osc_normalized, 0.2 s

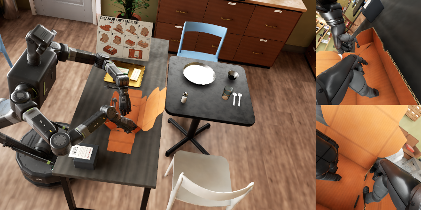R 609 -117 34, 0 14 -99, 100 2 0, 29, tips 16 16 107, 16 77 108, 6 43 74, -10 41 66, -21 39 60. L 569 15 16, 18 3 -98, -17 99 0, 59, tips 15 4 124, 15 -98 125, 6 -44 74, -10 -40 66, -22 -39 59. Base. Camera 738 -1106 1385, 2 67 -74, 99 11 13

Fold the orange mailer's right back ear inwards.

[0.047, 0.116, -0.004, 0.000, 0.000, 0.000, 0.39, 0.000, 0.000, 0.000, 0.000, 0.000, 0.000, 0.000, 0.000, 0.000, 0.000, 0.000, 0.000, 0.000, 0.000, 0.000, 0.000, 0.000, 0.000, 0.000, 0.000, 0.000, 0.07, 0.001, -0.003, 0.007, 0.001, 0.009, 0.006, 0.000, 0.000, 0.000, 0.000, 0.000, 0.000, 0.000, 0.000, 0.000, 0.000, 0.000, 0.000]
